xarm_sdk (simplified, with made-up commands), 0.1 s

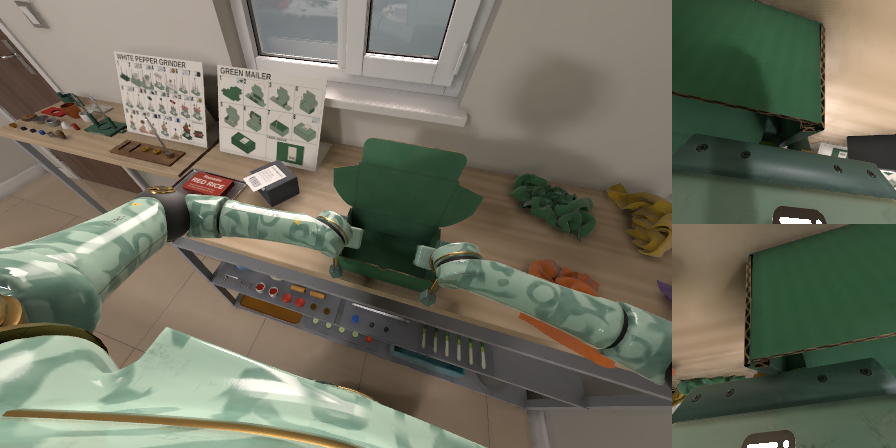R 493 -127 29, 58 -1 -81, 1 100 0, 9. L 497 113 38, 61 0 -79, 0 100 0, 10. Base. Head 17 52. Camera 121 23 565, 60 18 -78, 29 -96 0
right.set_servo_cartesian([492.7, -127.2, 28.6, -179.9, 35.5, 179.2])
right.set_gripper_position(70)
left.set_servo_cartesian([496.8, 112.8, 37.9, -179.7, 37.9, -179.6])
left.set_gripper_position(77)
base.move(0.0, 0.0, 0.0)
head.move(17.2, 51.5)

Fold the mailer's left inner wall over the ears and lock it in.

right.set_servo_cartesian([493.6, -127.8, 24.0, -179.7, 37.2, 179.5])
right.set_gripper_position(0)
left.set_servo_cartesian([497.1, 112.8, 25.5, -179.6, 37.9, -179.2])
left.set_gripper_position(73)
head.move(17.0, 51.5)
